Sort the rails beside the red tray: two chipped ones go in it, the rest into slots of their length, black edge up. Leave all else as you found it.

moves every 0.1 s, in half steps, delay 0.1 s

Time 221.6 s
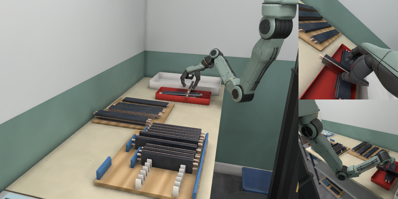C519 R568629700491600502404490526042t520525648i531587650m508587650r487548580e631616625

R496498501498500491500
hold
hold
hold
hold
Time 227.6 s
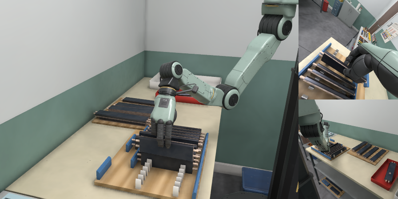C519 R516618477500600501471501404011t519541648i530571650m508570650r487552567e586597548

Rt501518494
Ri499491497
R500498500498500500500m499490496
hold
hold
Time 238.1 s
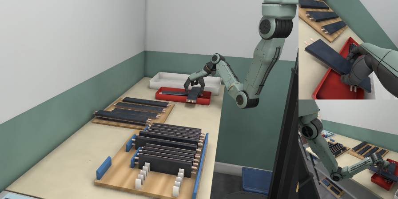C519 R576638692496599509404494528058t519516649i531594650m508594650r487550567e636621612

R513496497506498543500t500497500i500504500m500504500
R515500496507498541500t500496500i500505500m500505500r500499504
R511502498504500526500t500497500i500504500r500499506
Rt500499500i500501500m500501500r500497508
Rr500499507
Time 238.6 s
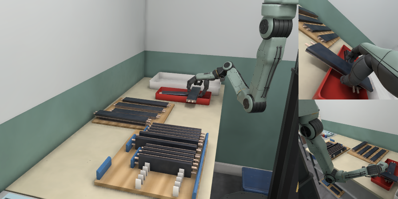C519 R578638691466593513410464526067t519513649i531599650m508599650r487549572e642624602

Rr500500506
R502500499499500504500t500503500i500499500m500498500
R511502497502498519500t500506500i500495500m500494500
R520506495505498532500t500509500i500492500m500491500r500500501
R522512493507500539500t500510500i500490500m500494500
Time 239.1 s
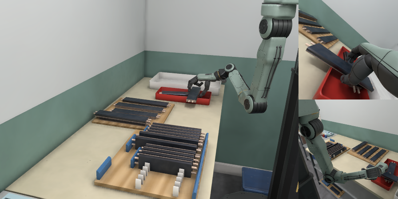C519 R579638691457589514414455525059t519517649i531596650m508595650r487549579e643624600

R518514494509500539500t500504500i500495500m500494500
R511516497510500535500t500503500i500496500
R506516499509500531500t500500499
R498514501506500524500t501507499i500494499m500496499r500500498
R489510503504500517500t500501500i500499500m500499500r499500500
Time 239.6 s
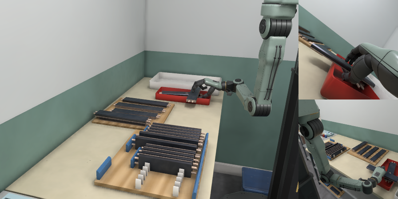C519 R582640690432571520432429520044t519524649i531588650m508587650r487548580e646625592

R487504503504500509500t500503500i500498499m500498499r500500499
R489496503t500498501i500502500m500501500r500500501
R491478502500500500500
R496460501
R496452501
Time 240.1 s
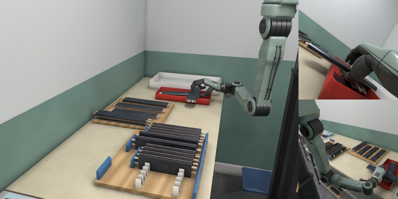C519 R579638691426564521438423518042t520525649i531586650m508586650r486548580e645625593

R489452502
R485460504499500496500
R480468505496500491500t500502499
R476480506492500475500
R476492506489500460500
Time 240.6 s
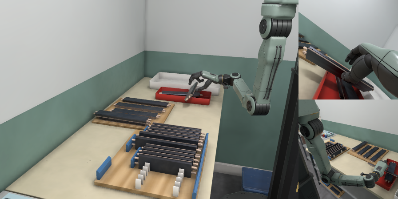C519 R575628692431569520434428520042t520525649i531586650m508586650r486548580e645625595

R476496506487500452500
R474500506485500445500
R473500508483500442500
R470502511483500442500
R469504511485500443500t500499500
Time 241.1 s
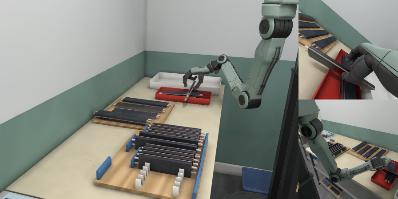C519 R569629694473596507408472527041t520526648i531586650m508586650r486548580e639622611

R476502506490500458500
R487498503493500478500
R496498501496500491500
R500498502500500498500
hold
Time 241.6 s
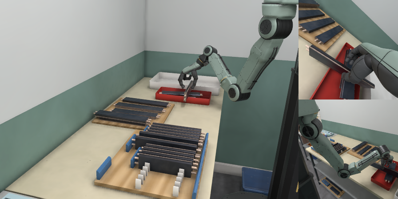C519 R566629695500600499404500528042t520525648i531586650m508586650r486548580e628616625

hold
hold
hold
hold
hold
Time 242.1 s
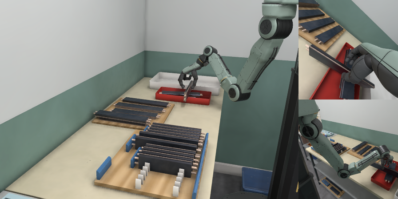C519 R566629695500600500404500528042t520525648i531586650m508586650r486548580e628616624

hold
hold
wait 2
R505498495
R510496494t500503500i500496500m500496500
R509496496t500507500i500493500m500493500
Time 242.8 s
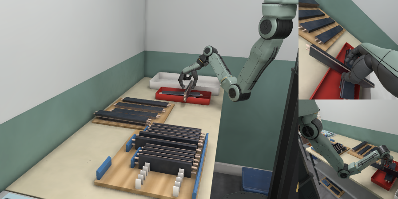C519 R566629695500600500404500528042t520525648i531586650m508586650r486548580e628616624

Rt500510500i500490500m500490500
R500500500t500510500i500490500m500489500
Rt500509500i500489500m500489500
Rt500509500i500495500m500495500
R500500500t500502501i500496500m500501500
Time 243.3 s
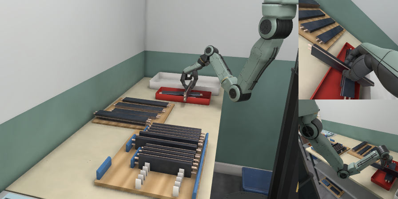C519 R567629694500600500404500528017t520537648i531573650m508573650r486548580e628616624

Rt500503499i499497499m500497499
Rt501513495i498491497m499490496r500500497
Rt503524490i497487495m499486494r500500496
Rt502522492i498489496m499489495
R500492500t502522492i498488496m499489495r500500497
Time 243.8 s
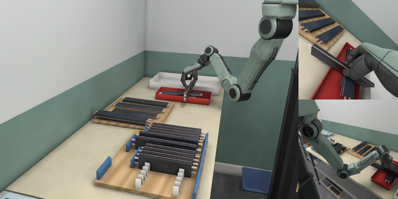C519 R567629694500600500404500528011t520540648i530570650m508570650r486549577e628616624

R500486498500498500500r500500497
R497484489t502521493r500500497
R492486473500498500500t502520493m500489496r500501497
R487486452500496500500i499489496m500490496r500501497
R480488429500494500500t502519494r500501497
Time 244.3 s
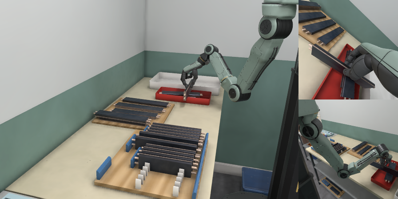C519 R567626693500600500404500527010t520540648i530570650m508570649r487549573e628616623

R473492407500490500500t501518494i499490496r500501497
R467494389500488500500t501517495i498491497m499491496
R465492382500488500500t501516495r500501498
R467492381498486500500r500502499
R467494381498484500500m500492496
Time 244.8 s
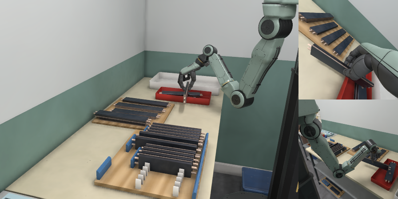C519 R559624665500600501402500518011t520540648i530570650m508570650r486550568e628621610

R465494380498484501500t501516495i499492497
R465492380498484501500t501515495
R465490380498482500500m499492497
R465490380498482500500
R465490382498482501500t501516495
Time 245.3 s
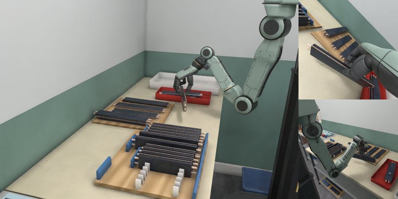C519 R550622632500600501400500503011t520540648i531569650m509570650r486552568e629623598

R465490382498480501500
R465488380498478501500
R465488380498478500500
R465490380498478500500
R465492380498476501500
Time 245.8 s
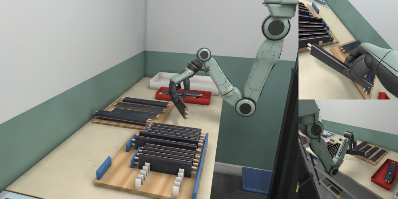C519 R540619599500600501401501484011t520540648i531569650m508570650r486552568e626623591

R465494380498474501500
R465496380498474501500
R463496380498474501500
R463498380498472501500
R463500382498472501500
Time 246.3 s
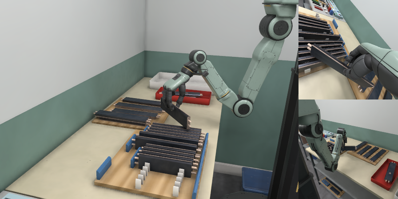C519 R531618566500600501408501461011t520540648i531569650m508570650r486552568e617621584

R463500382498472500500
R463498380498470500500
R463498380498468501500
R466498378498468501500
R465498380498468501500
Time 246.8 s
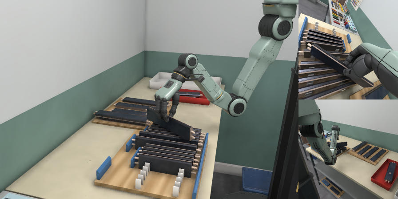C519 R521618533501600501422501437011t520540648i531569650m508570650r486552568e604616573

R463498380498468501500
R463496380496466501500
R463496380496464501500
R464496384498466501500
R467496391498468501500
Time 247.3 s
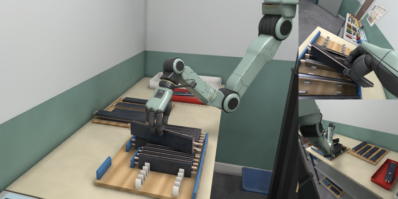C519 R512619500501600501446501416011t520540648i531569650m508570650r486552568e590605559

R470494402497470503500
R475494418497474503500
R481494442498482501500
R488496466498488501500
R494496484
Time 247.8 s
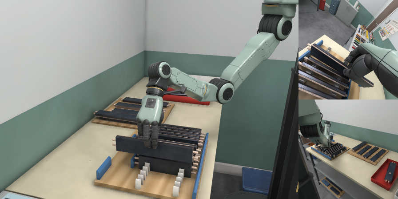C519 R505618475501600501469501405011t520540648i531569650m508570650r486552568e579590546

hold
hold
hold
R498524500498500501500
R498548500496500501500
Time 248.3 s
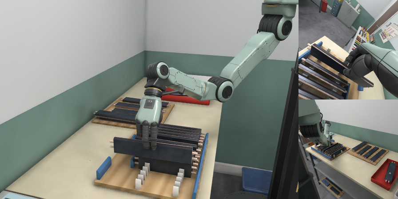C519 R504618473500600500472500404011t520540648i531569650m508570650r486552568e578588545

R500548500496500501500
R500530500
R501524502
R500520502
R500512500
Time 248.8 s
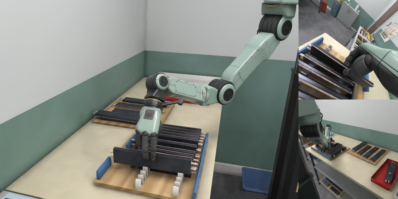C519 R504629473499600497472497404011t520540648i531569650m508570650r486552568e580592547

R500506500m499491495
R500502500
hold
hold
R500502500t501508498i499496499m500495498
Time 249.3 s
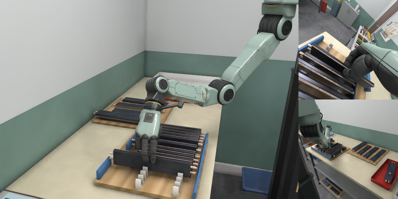C519 R503631473499600497472497404011t519540648i531569650m508570650r486552568e580592547

Rt501500500i500499500m500500501
Rt500499500i500501500m500501500
hold
R501494502t500499500i500501500m500500499
R501488502t500498500i500501500m500501500
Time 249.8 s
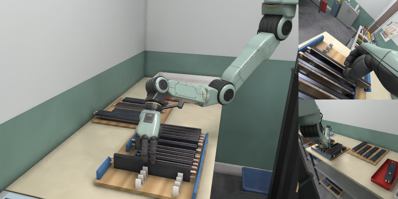C519 R503631473499600497472497404013t520539648i531571650m508571650r486552568e580592547

R499484506500504500500t500495500i500505500m500505500r500500501
R494482515500510500500t500491500i500510500m500510500r500498505
R490484535500524498500t500489500i500512500m500512500r500499506
R484486556500538498500t500488500i500512500m500513500r500499506
R477488577499554498500t500488501i500512500m500512500r500499506
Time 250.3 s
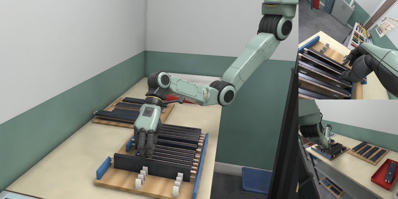C519 R502627478499600498459498409035t519528648i531582650m508582650r486551573e581594549

R471488594499568496500t500488501i500511500m500511500r500498505
R469490604499574496500t500489500i500511500m500511500r500498504
R468490607499576498500t500489500i500511500m500511500
R467490609499578498500i500508500
R468490607499578498500t500496500
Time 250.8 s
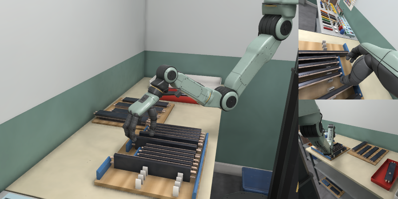C519 R494624505500600495411498454071t519511649i531600650m508600650r487548579e588603558

R467490609498578500500
R465488609498578500500
R468488607498578500500
R468488607498578500500
R468488607500578500500
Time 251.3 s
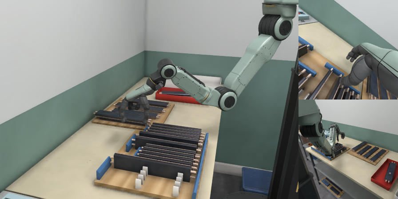C519 R485620535496600491404499528075t519509649i531603650m508603650r487548579e589605563

R468488607500578500500
R468488607500578502500
R468488607500578502500
R466488607500578502500
R466488605500578502500
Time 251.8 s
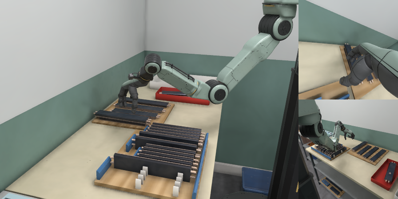C519 R476617566489599494449500586075t519509649i531603650m508603650r487548579e578598566

R470488600501574502500
R472488590501566502500
R475490578501558502500
R479492569500550502500
R484494558500542502500
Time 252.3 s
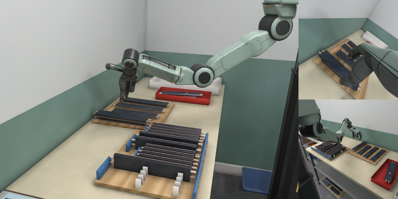C519 R468615591485599502511500599075t519509649i531603650m508603650r487548579e562579571

R488494540502530500500
R492496523502516500500
R498498508500506500500
R500500500500502500500
R500500500
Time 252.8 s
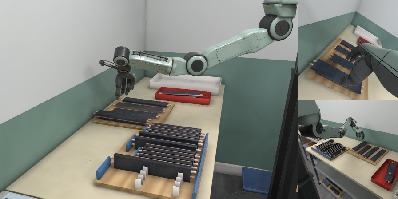C519 R465614599485599505530500595075t519509649i531603650m508603650r487548579e554566575

hold
R500502500
R502512500e502516500
R502528500e502534500
R500544500e500544500
R498552500e500544500
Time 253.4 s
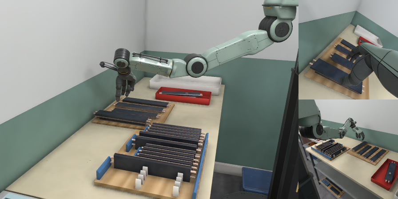C519 R466616599485599505530499595075t519509649i531603650m508603650r487548579e554570575

R498554500e502544500
R500546500e502544500
R500540500e502544500
R500540500e500544500
R500536500e500544500
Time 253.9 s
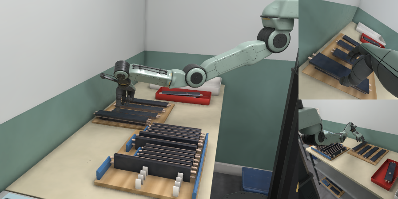C519 R465631599485599505530499595075t519509649i531603650m508603650r487548579e554582575

R500524500e500536500
hold
hold
hold
hold
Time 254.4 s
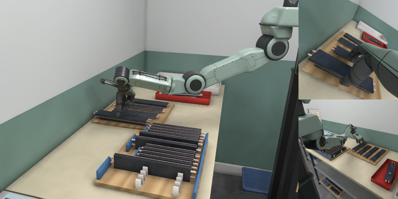C519 R465636599485599505530499595075t519509649i531603650m508603650r487548579e554589575

hold
R502520499t500503500i500498500m500498500
R504536499500502500500t500505500i500495500m500495500
R504534499t500505500
R500524500t500504500i500495500m500495500
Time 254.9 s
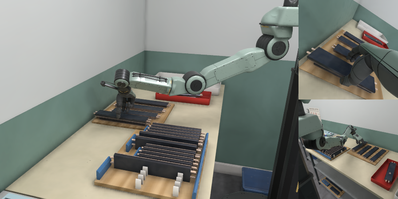C519 R466640599486599505531499595071t519511649i531601650m508601650r487548579e554590575

Rt500504500i500495500m500495500
R500502500t500504500i500495500m500495500
Rt500504500i500495500m501495500
Rt500504500i500495500m501500500
Rt500502500i500499500m500499500
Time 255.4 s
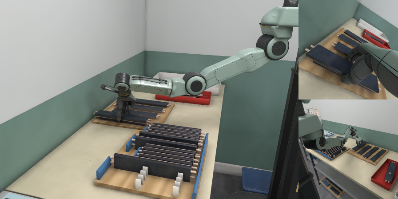C519 R466643599485599505531499595058t519516649i531593650m508593650r487548579e554591575

Rt501510499i499496499m500495499r500500498
Rt501517498i499493499m499492498r500500496
Rt501518498i499491499m500491498
Rt501519497i499490499m500490498r500500496
Rr500500497
R500498500r500500497
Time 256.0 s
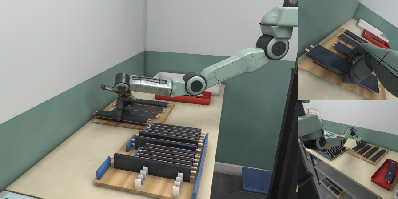C519 R466643599485599505531499595055t519518649i530592650m508592650r487548575e554591575

R500490500r500501497e500490500
R500476500e500476500
R500460500r500501497e500464500
R502448500e500460500
R500446500r500501497e500458500
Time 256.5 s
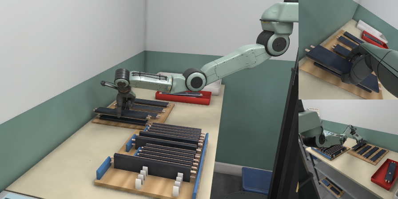C519 R466637599485599505531499595055t519518649i530592650m508592650r487550570e554586575

R500456500e500460500
R502464500e500462500
R502462500r500502499e500460500
R500458500e500458500
R500462500e500460500
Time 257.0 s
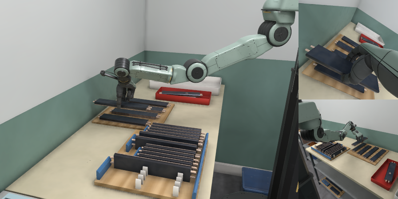C519 R466625599485599505531499595055t519518649i530592650m508592650r486552567e554575575

R500476500e500466500
Re502482500
R500498500
hold
hold
